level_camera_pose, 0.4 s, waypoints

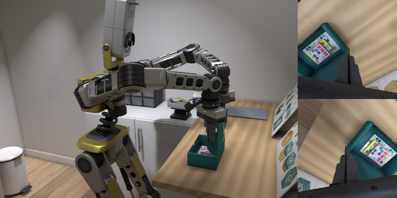R 212 445 925, 3 100 -1, -43 2 90, 2. L 298 444 1118, 2 100 -1, 96 -2 27, 2. Base. Camera 1450, -1 29 96, 100 4 0
R553611481503600499457502590002 L574611529502600499596498527002 B500500500

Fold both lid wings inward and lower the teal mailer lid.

R552612486506600498514501599000 L570611527506600497564498577000
